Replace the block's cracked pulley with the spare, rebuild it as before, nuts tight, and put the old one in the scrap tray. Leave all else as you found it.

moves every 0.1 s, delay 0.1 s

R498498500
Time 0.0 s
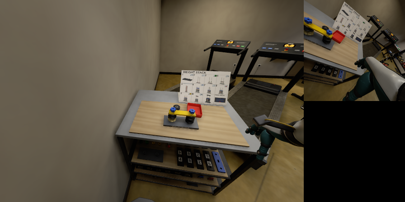C536 R597591303500600500541500591096t515488623i521606624m504606625r487607622l472604602e595493216 E525533

R498495500
R498488500e502492497
R499479499e503484496
R499471499501500499500e502476496
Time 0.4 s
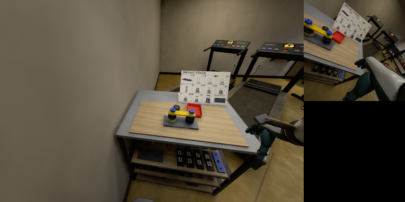C536 R597590304500600500541500591096t515488623i521606624m504606625r487607622l472604602e594493216 E525533

R499471499e501476496
R499473499e500477496
R499475499e502479496
R498480499e506482498
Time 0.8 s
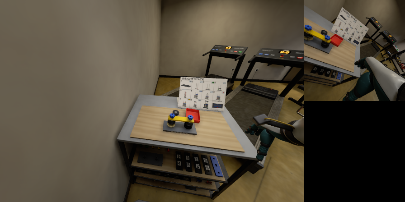C535 R598589305500600501541499591096t515488623i521606624m504606625r487607622l472604602e594493217 E525533

R498488500e508490500
Re507499500
hold
hold
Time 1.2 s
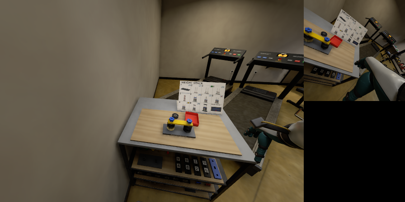C534 R599592306500600501541499591096t515488623i521606624m504606625r487607622l472604602e596494219 E525533

hold
hold
R498498500500500500500 B500499502
B500497509
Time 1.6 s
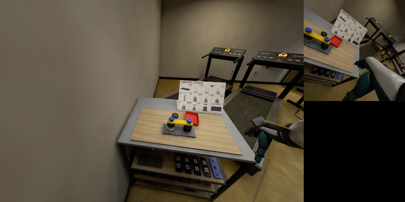C534 R598591306500600501541499591096t515488623i521606624m504606625r487607622l472604602e596494218 E525533

B500494519
B500491531
B501487542
B501484552
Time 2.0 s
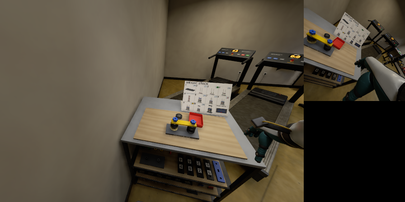C534 R599591306500600501541499591096t515488623i521606624m504606625r487607622l472604602e597494218 E525533

B501481559
B501479567
B502478573
B502477578
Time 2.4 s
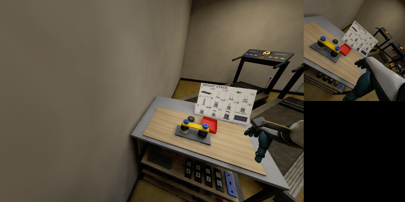C534 R599591306500600501541499591096t515488623i521606624m504606625r487607622l472604602e596494219 E525533

B503475581
B503474584
B502475583
B502475583
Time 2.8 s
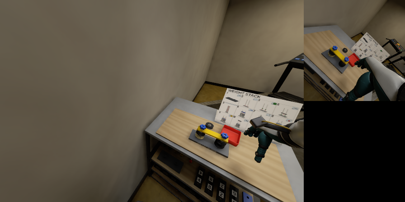C534 R598591306500600501541499591096t515488623i521606624m504606625r487607622l472604602e596494219 E525533

B502475579
B502477573
B501479569
B501482561
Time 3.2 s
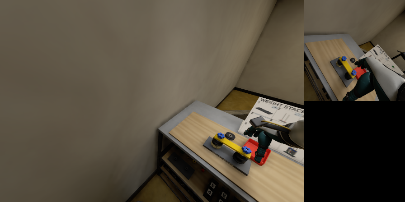C534 R598591306500600501541499591096t515488623i521606624m504606625r487607622l472604602e595494219 E525533

B501484551
B501487541
B501490531
B500494521
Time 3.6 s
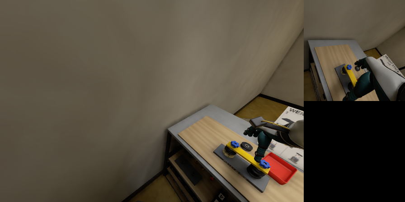C534 R598591306500600501541499591096t515488623i521606624m504606625r487607622l472604602e595494219 E525533

hold
hold
hold
hold
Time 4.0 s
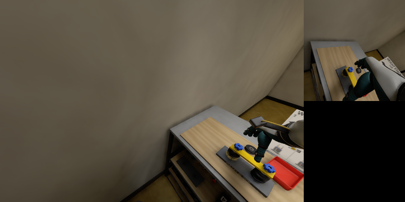C534 R598591306500600501541499591096t515488623i521606624m504606625r487607622l472604602e595494219 E525533

hold
hold
E494502
E473508
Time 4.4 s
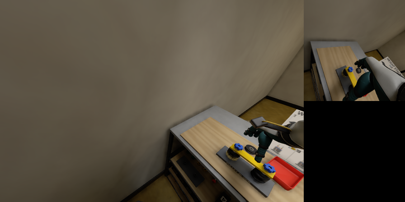C534 R598591306500600501541499591096t515488623i521606624m504606625r487607622l472604602e596494219 E524533

E440518
E405529
E376538
E362543
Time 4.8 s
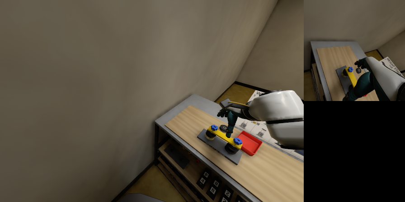C540 R568589333500600501510499599096t515488623i521606624m504606625r487607622l472604602e593491250 E506539

E364542
E382537
E412527
hold
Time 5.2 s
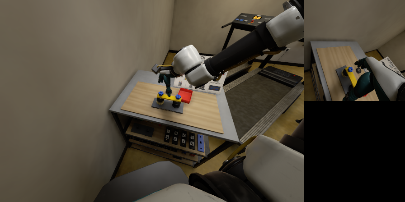C549 R505585354499600501460499591096t515488623i521606624m504606625r487607622l472604602e568488294 E476548

hold
hold
hold
hold
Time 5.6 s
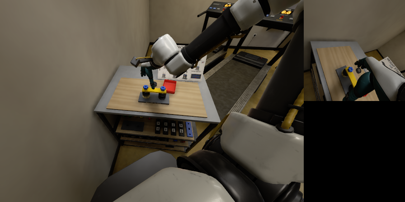C551 R495584354499600501452499588096t515488623i521606624m504606625r487607622l472604602e563487299 E472549

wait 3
Ri498500500m500487500r500495501
Ri496500500m500461491r500472499l501485506
Ri495500500m501443468r501440477l505454502
Rm502453453r502441452l507437478
Ri498500500m502476459r505465447l506452454
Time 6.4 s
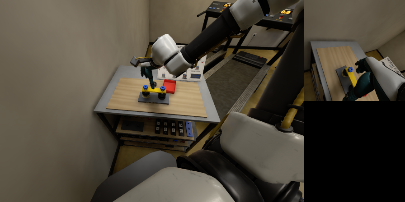C551 R495584354499600501452499588078t515488623i517605624m505556606r485559612l473572609e563487299 E472549

Rr503492467l504480457
Rr500499491
Rr500500498l501500496
Rr499500498l501501497
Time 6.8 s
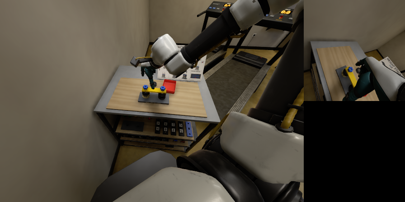C551 R495584354499600501452499588072t515488623i516605624m506543574r490539569l478538562e563487299 E472549

R499498499
R500497501501500500500l500500499
R501495503502500500500l500500499
R503493505503500501500
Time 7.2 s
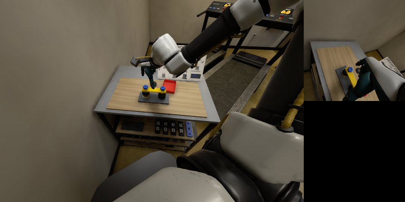C551 R495584355499600502452498588072t515488623i516605624m506543574r490540566l479538560e564487299 E472549

R504491507503499501500
R506490509504499501500
R507488510505500501500
R508487512505500502500
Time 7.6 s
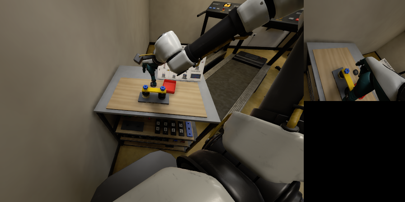C551 R498580359497600507452493587072t515488623i516605624m506543574r490540566l479539559e570490299 E472549

R509485513506500502500
R511485514506500502500
R513484515507501502500
R516485516507501501500
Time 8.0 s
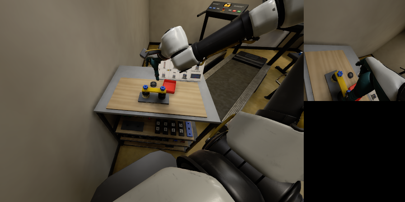C551 R502575365494599515452484587072t515488623i516605624m506543574r490540566l479539559e580496298 E472549

R517485517507501501500
R518485517507501501500
R520486517507501501500
R522488516507502501500
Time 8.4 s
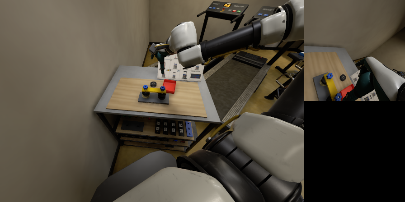C551 R510569373493597524454475585072t515488623i516605624m506543574r490540566l479539559e591506298 E472549

R523489516507502501500
R523491516507502501500
R523494516506502500500
R523497515505502500500
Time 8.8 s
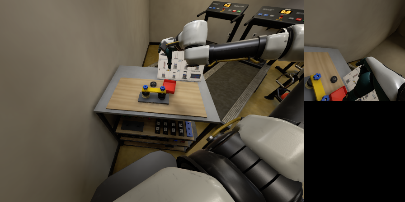C551 R519566380492594533456467584072t515488623i516605624m506543574r490540566l479539559e601522297 E472549

R522499514504502500500
R521503513503502500500
R519506512503502500500
R516510511
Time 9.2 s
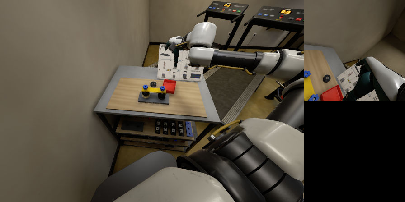C551 R529568386493592538459463583072t515488623i516605624m506543574r490540566l479539559e606541297 E472549

R513513509501501499500
R510515509500500498500
R505517507499499499500e489557505
R501518506499498499500e483560507
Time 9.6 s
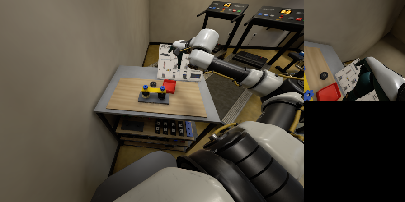C551 R534574389494592538458463583072t515488623i516605624m506543574r490540566l479539559e605561299 E472549

R495521505498496500500
R492521505498496499500
R488521504497495499500
R484520503497495499500
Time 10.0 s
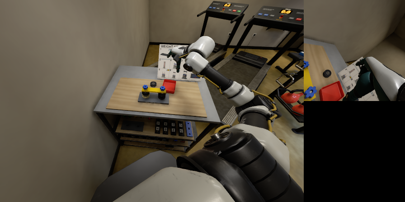C551 R531583391492594534453466582072t515488623i516605624m506543574r490540566l479539559e595583302 E472549

R482520503497495498500
R481518502497496498500
R480517502496496499500
R479516502495496499500
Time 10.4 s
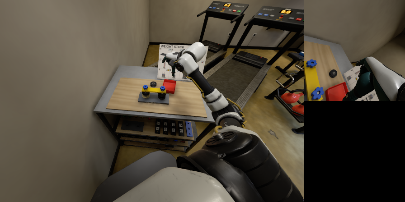C551 R524591392492595529447471580072t515488623i516605624m506543574r490540566l479539559e579598306 E472549

R479514501495497498500
R477513500495498498500
R476511499494498498500
R475510497494497498500
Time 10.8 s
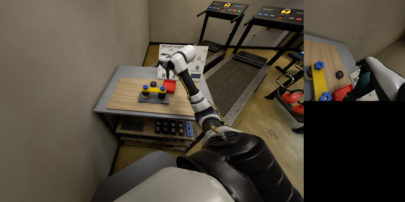C551 R516597392493597521444478580072t515488623i516605624m506543574r490540566l479539559e562606309 E472549

R474507496494497497500
R474506494494496497500
R474504493494496497500
R475503492494496498500
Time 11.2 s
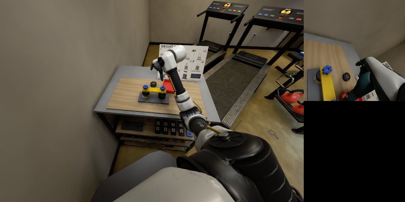C551 R506600390495599513439487578072t515488623i516605624m506543574r490540566l479539559e546608311 E472549

R476501491494496498500
R477500491495496498500
R478499491496496498500
R480498491496496498500
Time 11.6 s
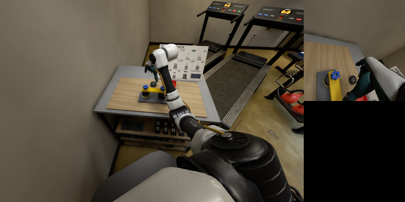C551 R497601387498600505435495575072t515488623i516605624m506543574r490540566l479539559e533608312 E472549

R482497491497496498500
R485497492497497499500
R488498493498497499500
R492498495498498499500
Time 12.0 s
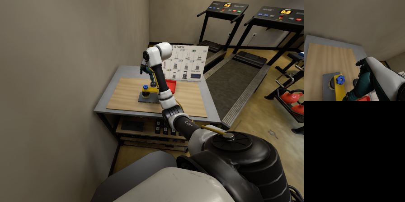C551 R491601384499600501431499572072t515488623i516605624m506543574r490540566l479539559e526606312 E472549

R495498496
R497497497
hold
hold
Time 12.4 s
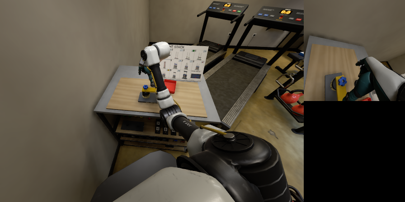C551 R490601383500600500430500572072t515488623i516605624m506543574r490540566l479539559e524606312 E472549

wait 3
R499497498
R499497497
hold
R499498498
hold
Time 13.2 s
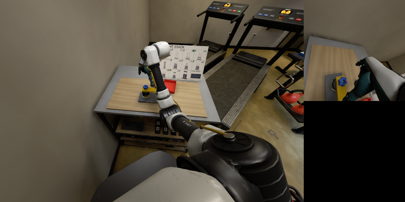C551 R490600383500600500430500572072t515488623i516605624m506543574r490540566l479539559e524606312 E472549

hold
R500500499500498500500t500509501i500491501
R500502499500497500500t500512501i500489501
R500504498500496500500t500513501i500487501
R499504498501496500500t500512500i500487500
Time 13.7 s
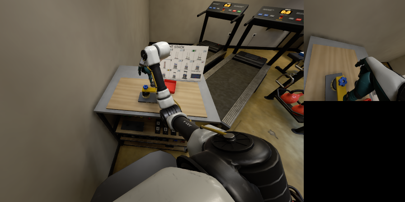C551 R490601383500600500428500570057t515497624i516596625m506543574r490540566l479539559e525606312 E472549

R499505498501496500500t500513500i500486500
R500506499500496500500t500513500i500488500
R500507499500495500500t500507500i500494500
R500507499500495500500t501521497i501480497m500500498r500501498l500501498
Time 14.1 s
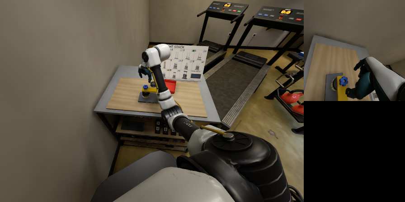C551 R490604383500600500424500566034t515512624i516580625m506543574r490540566l479539559e527607312 E472549

R500506499500495500500t500503500i500495500m500501500r500501500l501500500
R500505498500495500500t501520496i501481496m500500498r500501498l500500499
R499504498500496500500t499492501i499510501m500500501r500500501l500500501
R499504498500497500500l500500501
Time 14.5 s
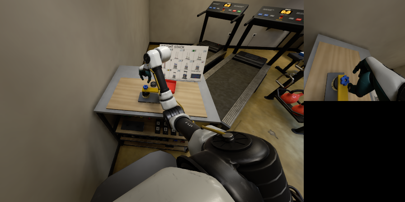C551 R490607383500600500420500560012t516527623i516565623m506543573r490541565l479539558e529608311 E472549

R499503499500497500500
R500502499
R500501499500498500500
hold
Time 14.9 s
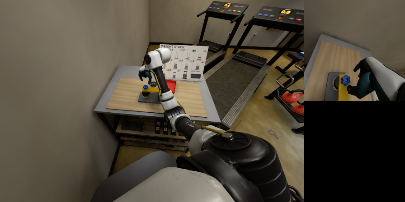C551 R490609383500600500418500557030t515516624i515578625m506543574r490540566l479539559e530608311 E472549

hold
hold
R498509498501501500500
R498520498501502499500
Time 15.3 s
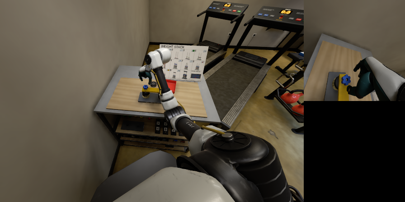C551 R490610383500600500418500557030t515515624i515578625m506543574r490540566l479539560e530609311 E472549

R498527497
R499524498500501500500
R499515499
R500505499
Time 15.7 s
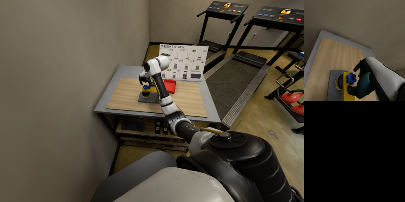C551 R489620383500600500419500558030t515515624i515578625m506543574r490540566l479539560e530613306 E472549

hold
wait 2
Rt501513500i500489500
hold
Rt500513500i500489500
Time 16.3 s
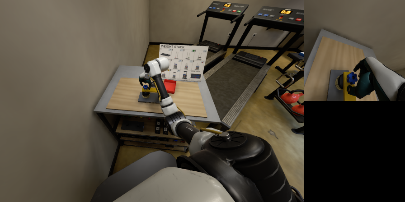C551 R489620383500600500419500558022t515521624i515573625m506543574r490540566l479539560e530613306 E472549

Rt500501500i500499500
Rt501510497i502491498m500500498r500500498l500500499
Rt502522492i503479493m500500497r500500497l501500497
Rt503529489i504472489m500500497
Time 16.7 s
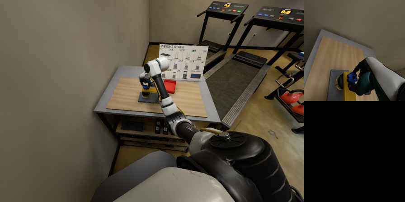C551 R489621383500600500419500558014t516526624i516567625m506543573r490540564l479539558e530613306 E472549

Ri504474490m500500497r500500497l501501497
Rt503530489i505473489m500500497r500500497l501500498
Rm500500497l500500498
R498497497500495500500i501472489m500500497r500500497l500500498
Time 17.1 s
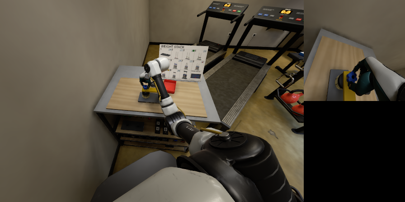C551 R490621383500600501419500559013t518527624i523567625m506543569r490540561l479539555e530613306 E472549

R497497495500486500500m500500497l500500498
R497497496500476500500
R499497500500468500500t506530489i505473490m500500497r500501497l500501498
R499498499499462500500t503526491i504475491
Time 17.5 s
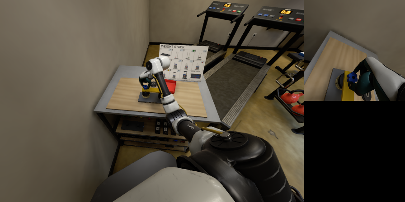C551 R490620383501600501406500534013t520527624i515567625m507543566r490540559l479540553e533609311 E472549

R498498497499457500500t498529489i505473489m500501498
R498497496500463500500t495528489i505472489r500501499l500501499
R498497496500479501500m500501499
Rt497528489m500501499r500501499l500501499
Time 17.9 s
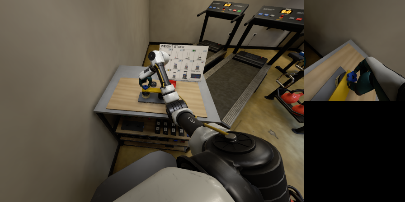C551 R489620383500600501401500490013t518527624i515567625m507544563r490542557l478541551e531601317 E472549

Rt499526491i505475491r499501499
Rt500529489i505472489
Rt501522493i503479493r500501500
R499498498t502508499i499492498r501500500
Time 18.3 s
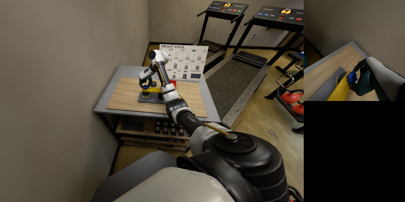C551 R489620383500600500401500489014t514527624i518567625m507545563r490542556l478542551e531601317 E472549

Rt503499500i498501500
Rt502497500i498503500
Rt502496500i498505500
Rt501489500i498512500m500499505r500499504l500500503
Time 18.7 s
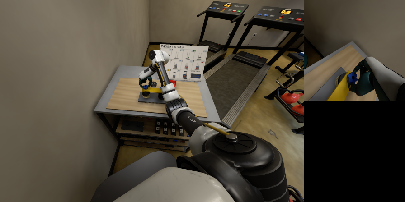C551 R489620383500600500401500489019t515523624i516570625m507545563r491542556l478542551e531601318 E472549

Rt501488500i499511500m500498507r499499504l500499503
Rt500493500i500506500m500499508r499498507l501498506
Rt500499500m500500506l500499503
Ri500499500m500500504r500499504
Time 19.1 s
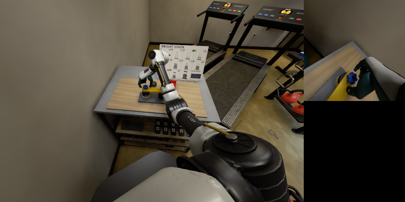C551 R489620383500600500401500489033t515513624i515579625m507544571r490540563l478540556e531601318 E472549

R501498499i500499500m500500503l500500502
R509498500r500500502
R517498499
R517498493500502500500l500500501
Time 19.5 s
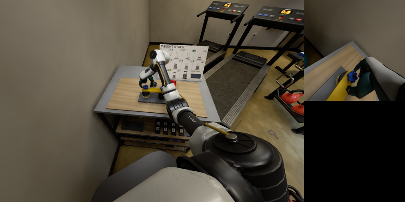C551 R493620383500600500401500489032t516515624i515581625m507543574r490540565l478540558e534601318 E472549

R512499487500504499500r500500501
R510499486500505499500i501493500
R511499487500505499500i502489500
R512498492500505500500i502488500l501499501
